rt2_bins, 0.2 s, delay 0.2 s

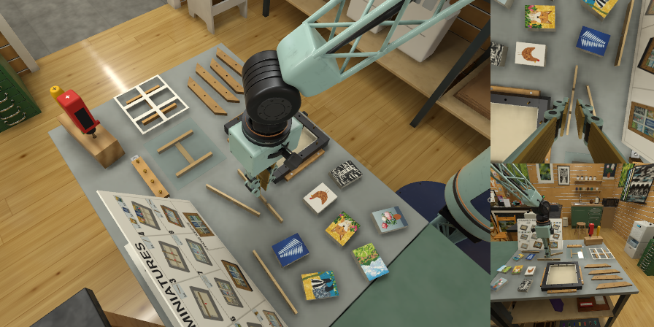R 726 -453 890, 0 0 -100, 100 -2 0, 17. Base. Camera 976 -209 1583, -32 -39 -86, -78 62 1

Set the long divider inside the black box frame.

0 127 129 112 128 128 128 237 128 128 128
